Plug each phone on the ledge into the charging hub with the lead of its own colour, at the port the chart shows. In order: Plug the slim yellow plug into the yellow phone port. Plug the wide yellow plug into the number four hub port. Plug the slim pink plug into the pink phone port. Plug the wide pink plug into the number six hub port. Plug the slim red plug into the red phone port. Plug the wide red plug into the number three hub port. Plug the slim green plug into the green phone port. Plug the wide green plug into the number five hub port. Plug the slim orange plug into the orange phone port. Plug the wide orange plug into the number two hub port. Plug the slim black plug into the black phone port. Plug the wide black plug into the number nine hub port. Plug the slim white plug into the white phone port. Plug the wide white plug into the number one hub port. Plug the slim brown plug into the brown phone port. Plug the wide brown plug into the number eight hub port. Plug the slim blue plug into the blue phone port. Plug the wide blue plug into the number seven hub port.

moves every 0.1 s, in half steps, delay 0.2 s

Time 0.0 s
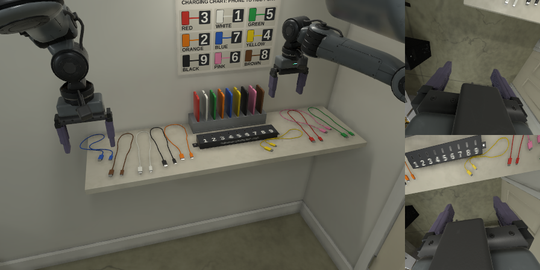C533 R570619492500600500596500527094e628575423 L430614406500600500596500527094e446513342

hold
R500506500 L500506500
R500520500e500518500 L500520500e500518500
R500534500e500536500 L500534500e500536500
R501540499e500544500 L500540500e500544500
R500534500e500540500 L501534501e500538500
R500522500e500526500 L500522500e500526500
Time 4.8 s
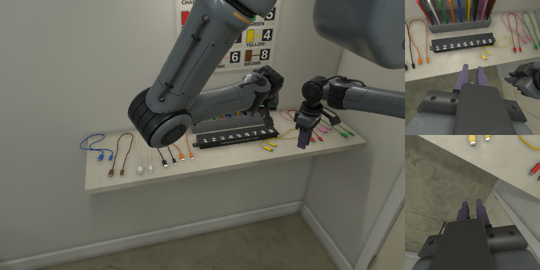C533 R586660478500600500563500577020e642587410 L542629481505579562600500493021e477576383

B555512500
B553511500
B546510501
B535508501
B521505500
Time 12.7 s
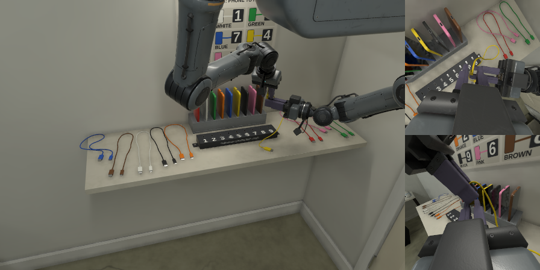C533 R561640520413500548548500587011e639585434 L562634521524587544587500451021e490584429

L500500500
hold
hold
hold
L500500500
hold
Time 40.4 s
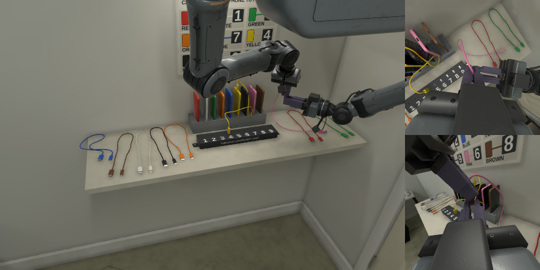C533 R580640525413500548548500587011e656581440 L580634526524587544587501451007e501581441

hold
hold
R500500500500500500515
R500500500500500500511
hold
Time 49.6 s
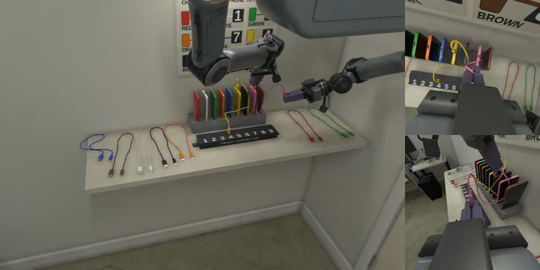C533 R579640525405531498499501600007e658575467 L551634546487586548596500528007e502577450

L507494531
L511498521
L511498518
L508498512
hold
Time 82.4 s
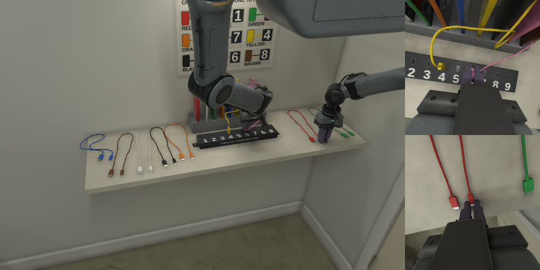C533 R625685516500600501598500518011e654581450 L543673524487586549596499527008e505584433

hold
L497508497
L497504497
L499502499
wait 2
L499502499499502501514
hold
L499502499500500500500
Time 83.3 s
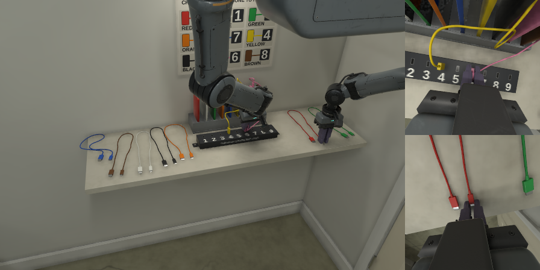C533 R625685516500600501598500518011e655581450 L543673524487587548596500527007e505584433

hold
hold
hold
R500490500
R500472500
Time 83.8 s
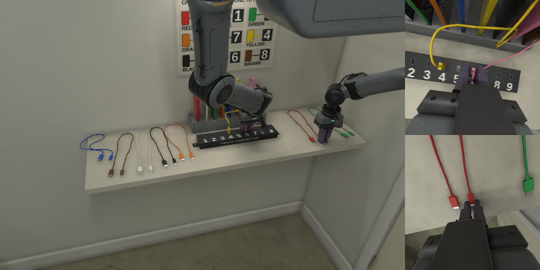C533 R625685516500600501598500518011e655581450 L543673524487587548596500527021e505584433

R493452502503498503500
R479436502512494508500
R466440504519490515500
R456458506523486519500
R451472509528486520500
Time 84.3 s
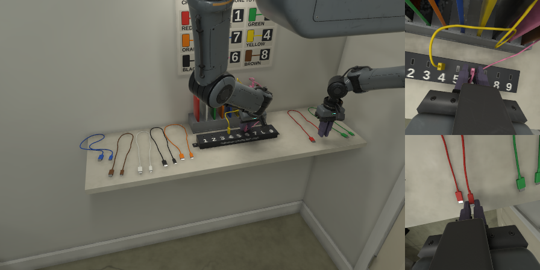C533 R622673517496600507598503521011e659579443 L543673524487587548596500527021e505584433

R451478506529486522500
R452478505529484522500
R451478506530484520500
R449478508529486522500
R451478506529486522500
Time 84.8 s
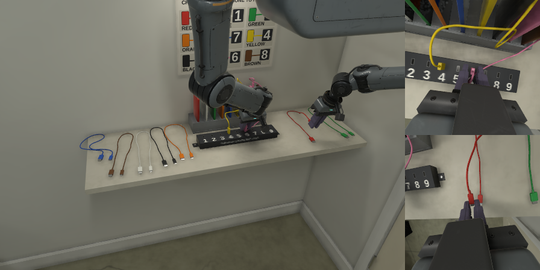C533 R609665518475592529592513537011e666575434 L543673524487587548596500527021e505584433

R452476505529486522500
R452476505529486522500
R451476503529484522500
R451476503529484519500
R452476502528486520500
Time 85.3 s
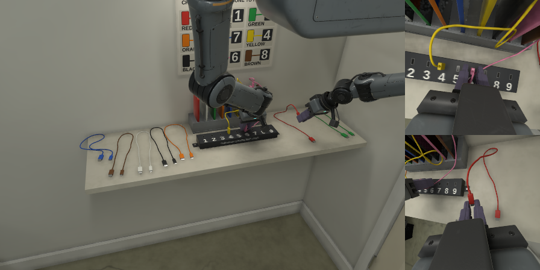C533 R595659520453574547582518554011e666574429 L543673524487587548596500527021e505584433

R452476502528486520500
R453474503529486522500 L501492496
R453472503529486522500 L504476487
R452474499528484520500 L505456477500502500500e464504480
R452474499528484520500 L506436470503506500500
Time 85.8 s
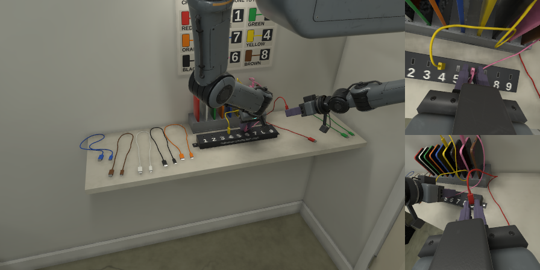C533 R582652521433549556570516569011e662576429 L544672524487586548596500527021e503584431

R453474500528486520500 L506418470507512501500
R455474499528486520500 L510406468509518503500
R455474499528484520500 L512402473509524503500
R456474500528484520500 L515404478507528501500
R462478500523488516500 L521416486504534501500
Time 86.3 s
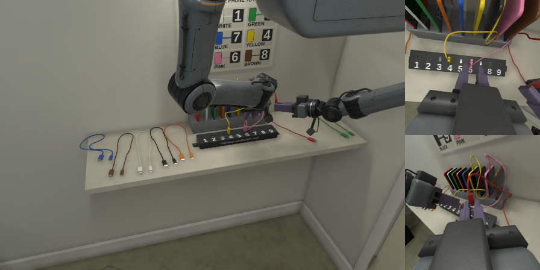C533 R568644520417516554556507583011e657579435 L546648515494583555599499513021e487584425

R474484498516492512500 L525434496500536503500
R486490498510494507500 L527448503496538502500
R494494500504498504500 L530458506494538500500
L529466507494538500500
R500500500500500500500 L527472509493538502500
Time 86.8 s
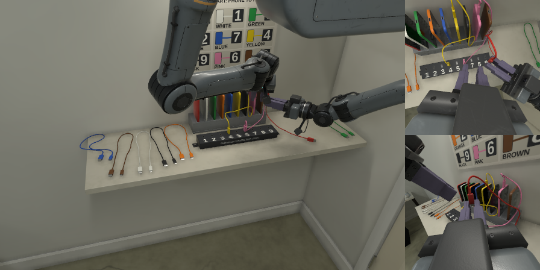C533 R561640520413500549549500587011e653581441 L552631513509584554598500482021e483584420

L526484513494534503500
R500500500 L528502520496528502500
L523518522497520500500
L518530519499510499500
L510532515
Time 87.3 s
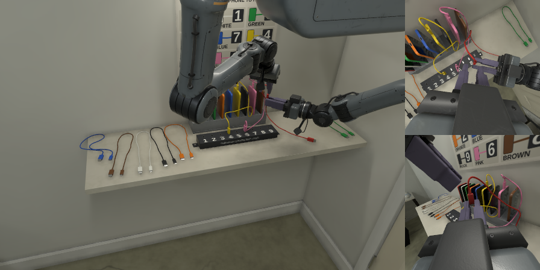C533 R561640520413500549549500587011e653581441 L560628518524586544588500452021e497587418

L508524512
L505516510
hold
hold
L499500499500500500479
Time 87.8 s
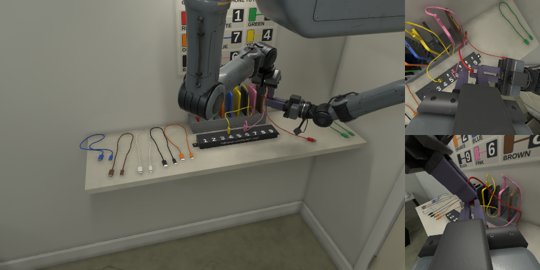C533 R561640520413500549549500587011e653581441 L562634521525586544587499451021e499586422

L500500500
hold
hold
hold
hold
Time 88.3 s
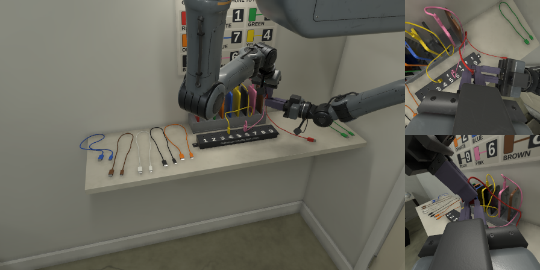C533 R561640520413500549549500587011e653581441 L562634521525586544587499451007e499586422

hold
hold
hold
hold
R499500501
hold
hold
hold
R500500500500500500514
R500500500500500500511
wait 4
